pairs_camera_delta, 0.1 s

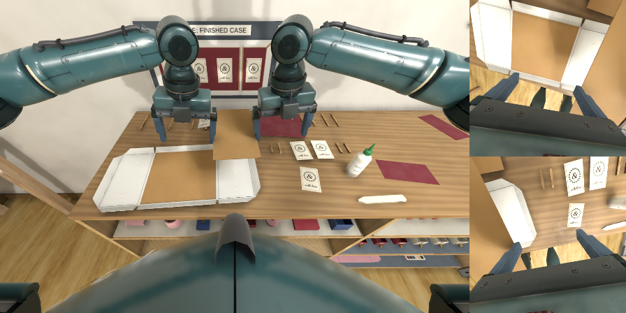R 119 -61 452, 10 65 75, 99 -11 -4, 109. L -118 -49 441, -11 67 73, 99 2 13, 109. Base. Head 0 48. Camera 488, 0 -67 -74

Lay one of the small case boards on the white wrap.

R: position x=-2 y=+0 z=-1 rotation rx=+0.0 ry=-0.6 rz=+0.4 grip=+1 | L: position x=+3 y=+0 z=-1 rotation rx=+0.1 ry=+0.5 rz=-0.4 grip=+1 | base forward=+0 left=+5 turn_left=+0.0 | head pan=-0.1 tilt=+0.0
